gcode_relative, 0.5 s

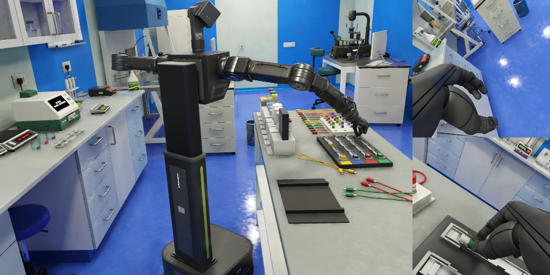R 441 -648 44, 19 14 -97, 64 -77 2, 0, tips 13 35 104, 14 44 106, 6 36 57, -8 34 52, -18 34 46. L 278 536 203, 0 0 -100, -67 -74 0, 36, tips 13 -15 105, 20 -64 105, 6 -64 105, -8 -34 55, -18 -33 50. Base. Camera -1220 -1184 614, 69 64 -32, 66 -75 -6

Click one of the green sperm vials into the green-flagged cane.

T1 G91 G1 X3.0 Y2.0 Z35.6 A-1.5 B1.5 C0.9 S0.0
T1 M100 (thumb) -0.9 -20.9 3.7
T1 M100 (index) -3.1 21.1 4.5
T1 M100 (middle) 0.0 0.1 1.7
T1 M100 (ring) 0.2 0.0 1.4
T1 M100 (little) -0.9 -1.4 1.3
T2 G91 G1 X0.8 Y-1.2 Z0.3
